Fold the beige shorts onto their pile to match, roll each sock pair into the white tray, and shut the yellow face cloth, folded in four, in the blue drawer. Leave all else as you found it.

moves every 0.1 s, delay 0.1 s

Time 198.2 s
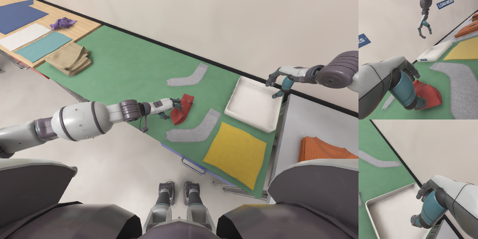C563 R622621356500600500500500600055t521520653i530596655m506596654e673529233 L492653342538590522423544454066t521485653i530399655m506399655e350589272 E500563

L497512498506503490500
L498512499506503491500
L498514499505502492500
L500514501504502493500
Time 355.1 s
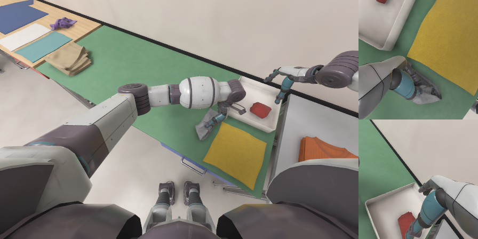C563 R622621356500600500500500600119t521486652i530628654m506630655e673528234 L546666327433562458448421467000t520453653i530436655m506437654e456602327 E500563

L498498499t501497500i500498499m500497501
Lt502501501i500496499m500496501
L499498500t501503501i500496500m500496501
L499498499t501507500i500492499m500492500
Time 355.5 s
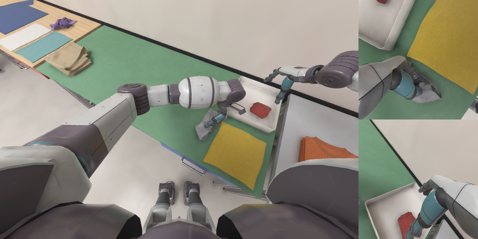C563 R622621356500600500500500600119t521486652i530628654m506630655e673528234 L545666327433562459448421467003t521454654i530431654m506431655e455601327 E500563

L499498499t500502500i500498500m500499500
L499498499t500502500i500498501m500499500
L499498499t500501500i500499501m500499500
L498498499t500505500i500495500m500494500
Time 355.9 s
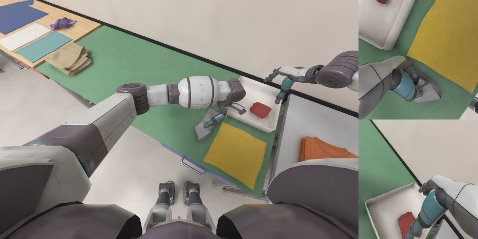C563 R622621356500600500500500600119t521486652i530628654m506630655e673528234 L545665326433562459448421467011t521458654i530426655m506427655e454601327 E500563

L500498500t500501500i500500499m500499500
L509493505t500503500i500498500m500498500e509489507
L517488510t500501500e516476514
L514484510502500497500t500505500i500496500m500496500e506477513
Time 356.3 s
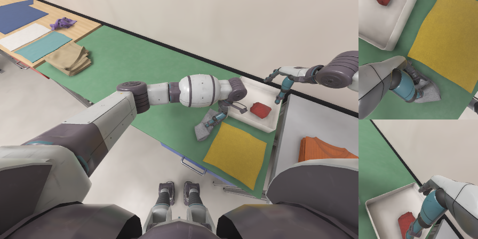C563 R622621356500600500500500600119t521486652i530628654m506630655e674528234 L547663327433562459448421467017t521461654i530423655m506423655e456600328 E500563

L506484505504500493500t500507500i500493500m500493500e489488507
L500484500506500489500t500510500i500490500m500490500e476496504
L498482499508500487500t500511500i500489500m500489500
L497482499508499486500t500511500i500489500m500489500
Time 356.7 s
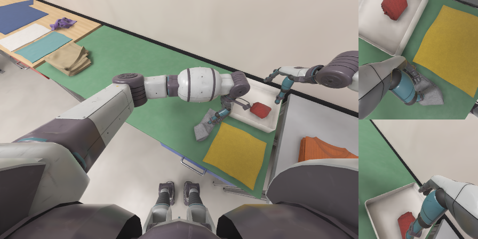C563 R622621356500600500500500600119t521486652i530628654m506630655e673528234 L549656329440571463439430462035t521470654i530414655m506414655e453593332 E500563

L498483499508499486500t500511500i500489500m500489500
L498487498509500486500t500510500i500490500m500490500
L498489498509500485500i500494500
L496493498509500485500
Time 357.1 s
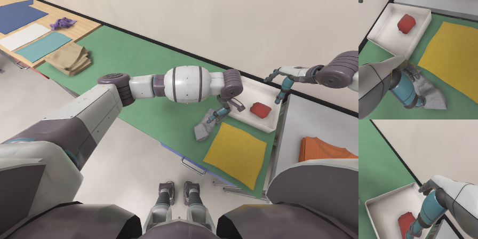C563 R622621356500600500500500600119t521486652i530628654m506630655e673528234 L550650329457586474427450454062t521483654i530401655m505400655e440593332 E500563

L494497497509501484500
L492500495509502484500
L490500494509502484500
L488500492509501484500e457511480
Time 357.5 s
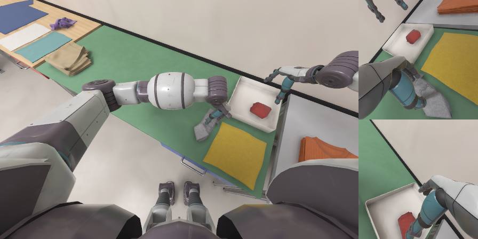C563 R622621356500600500500500600119t521486652i530628654m506630655e673528234 L548649328478597487417474450065t521484654i530399655m505399655e426597328 E500563

L486500491508501484500
L484501490508502485500
L483502489508502486500
L483502489508501486500
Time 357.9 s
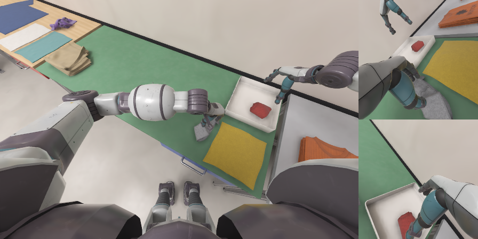C563 R622621356500600500500500600119t521486652i530628654m506630655e673528234 L543649325500600499413499451065t521485654i530399655m505399655e407602319 E500563

L483502489507501487500
L483502489507501488500
L484502490506501489500
L486503491505501490500
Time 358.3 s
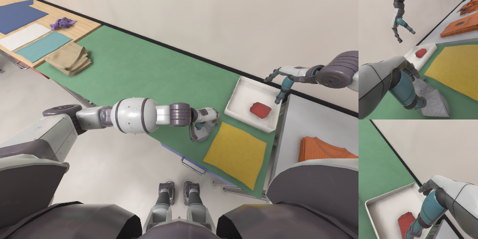C563 R622621356500600500500500600119t521486652i530628654m506630655e673528234 L537649321518598510414520453065t521485654i530399655m505399655e391607305 E500563

L488503493505501492500
L492502496503500495500
hold
hold
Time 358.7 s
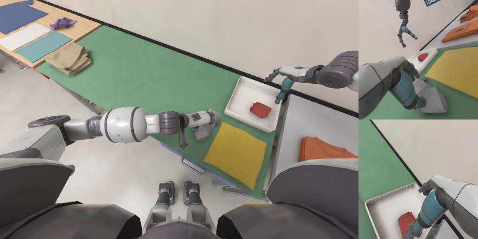C563 R622621356500600500500500600119t521486652i530628654m506630655e674528234 L533649319527595515416531455065t521485654i530399655m505399655e381609294 E500563

hold
hold
L497501498501502498500t500501500i500499500
L493501497501503496500t500503500i500497500m500498500
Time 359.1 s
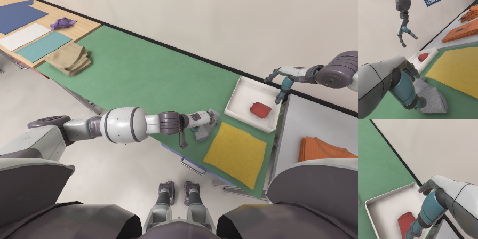C563 R622621356500600500500500600119t521486652i530628654m506630655e673528234 L533650319528595515416531455065t521485654i530399655m505399655e381609294 E500563

L491502496501504495500
L492503496502505494500
L492505497503506493500
L492506497503506493500
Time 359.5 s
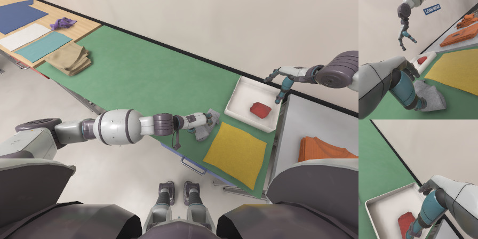C563 R622621356500600500500500600119t521486652i530628654m506630655e673528234 L530650317536592515416539462070t521487654i530397655m505397655e375607290 E500563

L493508498502506492500
L495509498502507492500
L496511499503507492500
L497512500503507491500
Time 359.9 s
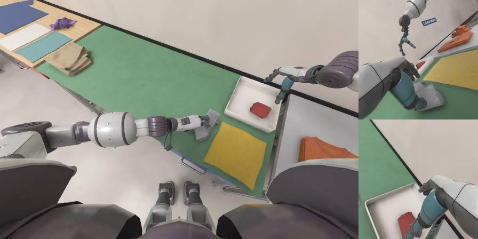C563 R622621356500600500500500600119t521486652i530628654m506630655e673528234 L528653317547587515418549471070t521487654i530397655m505397655e369605286 E500563

L497514500502507492500
L498514500502506493500
L501514500502505494500
L503515500501503495500
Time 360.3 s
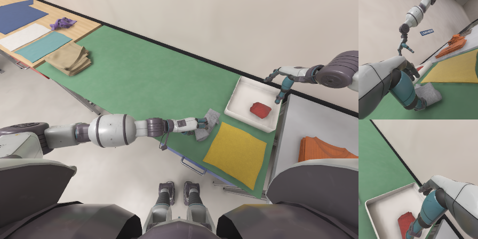C563 R622621356500600500500500600119t521486652i530628654m506630655e673528234 L528659316557581514421559481070t521487654i530397655m505397655e367604284 E500563

L506516502501502498500
L508517502t500498500i500502500m500502500
L507511502500500500500t501497500m500501500
L503506500t501490499i500506500m500504499
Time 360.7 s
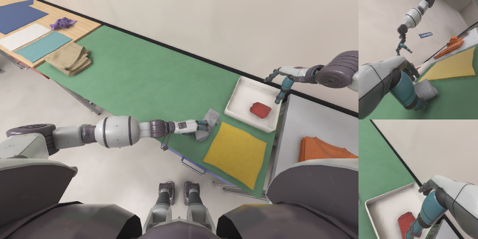C563 R622621356500600500500500600119t521486652i530628654m506630655e673528234 L530665317560579513423561484068t521486654i530398655m505398655e370607284 E500563

L500503500t500499500i500502500m500503500
L500502500t500498500i500504500m500505500
L500501501t500498500i500504500m500505500
L501502501t500494499i500505499m500502499
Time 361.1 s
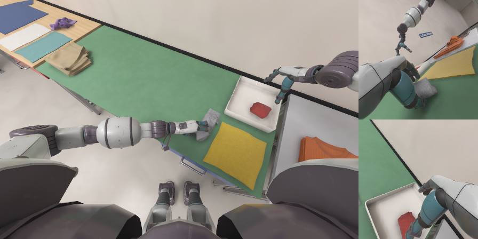C563 R622621356500600500500500600119t521486652i530628654m506630655e673528234 L531666317560579513423562483058t522481653i530402655m506402655e371608284 E500563

L501503501t501483498i500512499m500505499
Lt501479497i500513498m500506499
L500502500t502472493i499518496m501511498
Lt502475492i499518496m501512498
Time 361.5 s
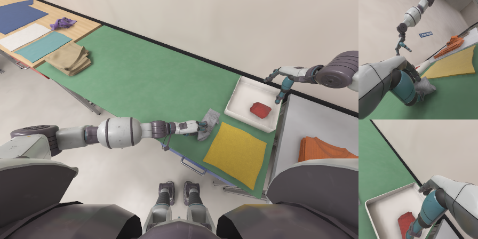C563 R622621356500600500500500600119t521486652i530628654m506630655e673528234 L531667317560579513423562483029t523462651i530416653m506409653e372609284 E500563

L501502500i500514497m500511498
L501502500t500492498m500508499
Lt500494499i500508499
L500502500t500494499m500503500
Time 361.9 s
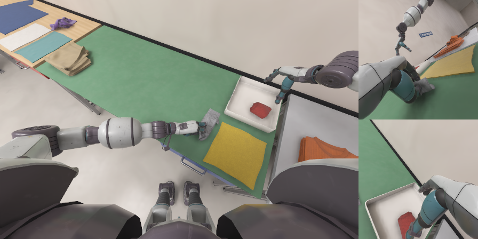C563 R622621356500600500500500600119t521486652i530628654m506630655e673528234 L531668317560579513423562483006t523450648i530425652m506421652e372609284 E500563

L501502500t500495500m500503501
Lt500493499i500508498m500504501
L501501500
L500502500t501490497i500511497m500505499
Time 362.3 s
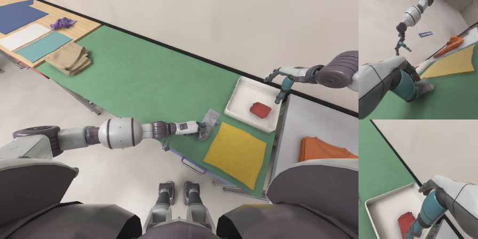C563 R622621356500600500500500600119t521486652i530628654m506630655e673528234 L531669317560579513423562483006t523450650i530425653m506424653e372610284 E500563

L500502500t501487495i500513496m500506498
L500502500
Lt500489496i499511496
Lt500490497i499510497m500503499
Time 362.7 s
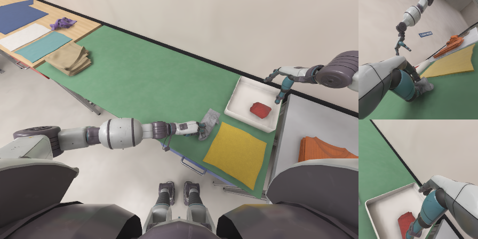C563 R622621356500600500500500600119t521486652i530628654m506630655e673528234 L531669317560579513423562483004t524450650i530426653m506426653e373610284 E500563

Lt500492497
Lt500489497i500512497m500504499
Lt502478491i500519493m500508497
Lt502476490i500519493
Lt501478491
Lt501480492i499518494
Lt500482493i498517494m501506498
Lt500484494i498516494
Lt500486495i499514495m501505499
Lt500488496i500512496m500504499
Lt500490497i500511497m500503499
Lt499492498i499510497
L501499500500500502500t499493498i499509497m500502499
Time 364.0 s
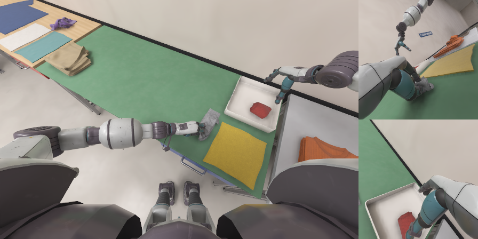C563 R622621356500600500500500600119t521486652i530628654m506630655e673528234 L531669317560579513423562483004t523451652i530426655m506428654e373610284 E500563

L502497501499499505500t499495499i500507498
L504495501498499507500t499497499i500506498m500501500
L504494500498499508500t499498500i500505499
L503494500498498509500t499499500i500504499
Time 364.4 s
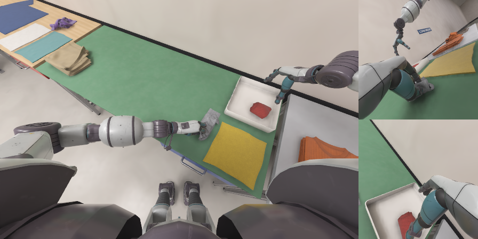C563 R622621356500600500500500600119t521486652i530628654m506630655e673528234 L532668317554583512419556482005t523453652i530427655m506428654e373608287 E500563

L503494501497498509500t499499500i500503499m500501500e506487521
L503494501497498510500e509485525
L504492502497498511500t499499500
L505493501497498512500i500502500
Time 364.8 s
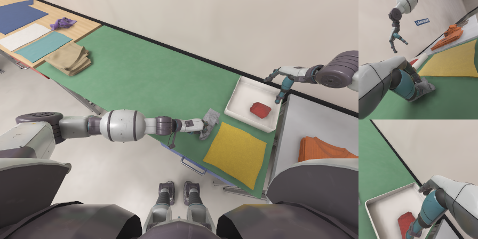C563 R622621356500600500500500600119t521486652i530628654m506630655e673528234 L533666318542590511413543477006t522454653i530428654m506428654e376603295 E500563

L506493502497498512500
L506494502497498512500
L506494503496497512500
L506493503495496513500
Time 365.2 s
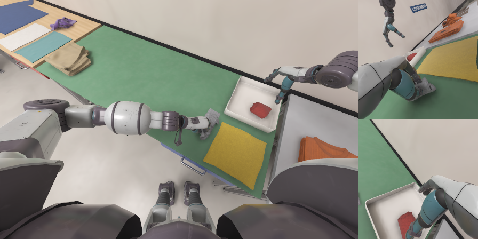C563 R622621356500600500500500600119t521486652i530628654m506630655e673528234 L534664318526596508408527472007t522455654i530429655m506428654e382598306 E500563

L506492504495495513500
L507492504495495513500
L508493505495495514500
L508494506495495514500e533485529
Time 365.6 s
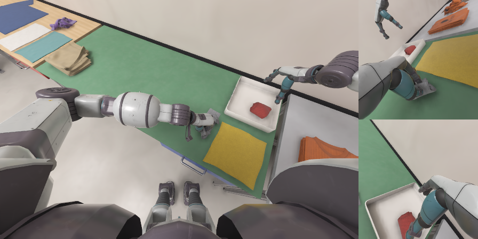C563 R622621356500600500500500600119t521486652i530628654m506630655e673528234 L536661320508600501407508464007t521455654i530429655m506428654e392594316 E500563

L508495506495496514500
L508496506494495514500
L509496506494495514500
L509497506494495514500
